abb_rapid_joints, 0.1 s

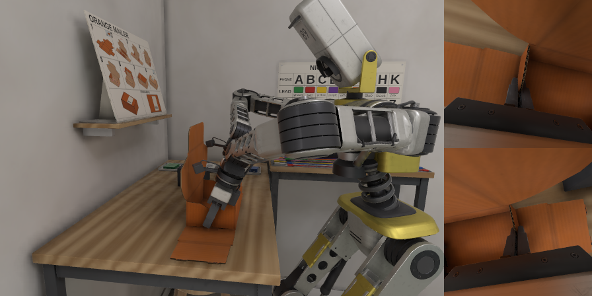R joints 105 41 -117 126 -112 73 -78, 410 -154 42, 35 -8 -93, -23 -97 0, 2. L joints 95 27 -110 110 -116 65 -103, 457 48 18, 38 -10 -92, -26 -97 0, 4. Torso joints 329. Base. Camera 505 743 349, -12 -98 -18, -99 12 1
T_ROB_R: MoveAbsJ [104.9,40.6,-116.6,125.5,-112.4,73.2,-77.6], vmax, fine, tool0;
T_ROB_R: g_MoveTo 2.3;
T_ROB_L: MoveAbsJ [95.0,26.6,-109.9,109.9,-115.6,64.5,-103.2], vmax, fine, tool0;
T_ROB_L: g_MoveTo 3.6;
Set_torso [329.2];
Set_base [0.0,0.0,0.0];

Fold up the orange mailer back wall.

T_ROB_R: MoveAbsJ [104.9,40.6,-116.6,125.3,-112.3,73.1,-77.9], vmax, fine, tool0;
T_ROB_R: g_MoveTo 16.3;
T_ROB_L: MoveAbsJ [94.3,26.5,-110.5,109.9,-116.7,64.1,-102.6], vmax, fine, tool0;
T_ROB_L: g_MoveTo 0.0;
Set_base [-0.1,0.0,0.0];
